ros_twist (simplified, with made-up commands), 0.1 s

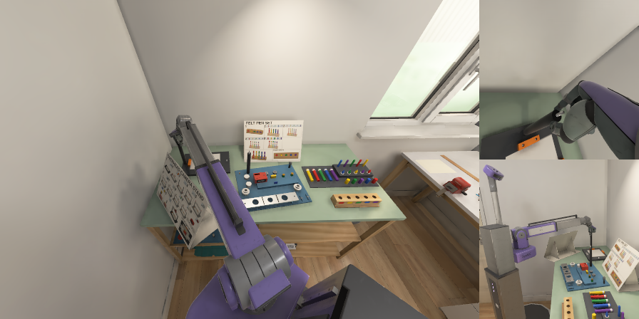R 852 -254 1020, 0 1 -100, 100 1 0, 2, tips 13 32 122, 19 64 123, 7 34 82, -8 30 75, -17 31 65. Base. Head -49 44. Camera 12 108 1667, 48 -54 -69, -75 -66 0

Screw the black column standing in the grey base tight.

twist: {linear: {x: 0.000, y: 0.000, z: 0.000}, angular: {x: 0.00, y: 0.00, z: 0.00}}
gripper: {position: 0.000}
thumb: {thumb_x: -0.016, thumb_y: -0.079, thumb_z: 0.021}
index: {index_x: -0.021, index_y: 0.078, index_z: 0.022}
middle: {middle_x: 0.000, middle_y: 0.000, middle_z: 0.000}
ring: {ring_x: 0.000, ring_y: 0.000, ring_z: 0.000}
little: {little_x: 0.000, little_y: 0.000, little_z: 0.000}
cmd_vel: {linear: {x: 0.000, y: 0.000}, angular: {z: 0.00}}
head: {pan: 0.00, tilt: 0.00}
